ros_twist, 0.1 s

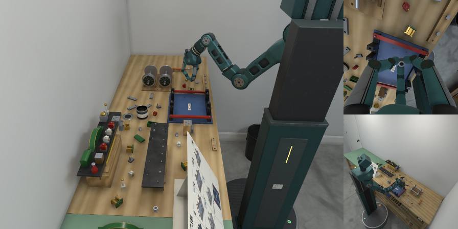R 304 429 135, 2 3 -100, -18 -98 -3, 12, tips 0 -13 152, 13 8 153, -13 7 153. Base. Camera -1068 487 854, 81 3 -58, 4 -100 1

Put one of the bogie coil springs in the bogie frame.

twist: {linear: {x: -0.125, y: 0.196, z: -0.003}, angular: {x: 0.03, y: -0.04, z: 0.40}}
gripper: {position: 0.000}
thumb: {thumb_x: 0.000, thumb_y: 0.000, thumb_z: 0.000}
index: {index_x: -0.011, index_y: -0.011, index_z: -0.002}
middle: {middle_x: 0.000, middle_y: 0.000, middle_z: 0.000}
cmd_vel: {linear: {x: 0.000, y: 0.000}, angular: {z: 0.00}}
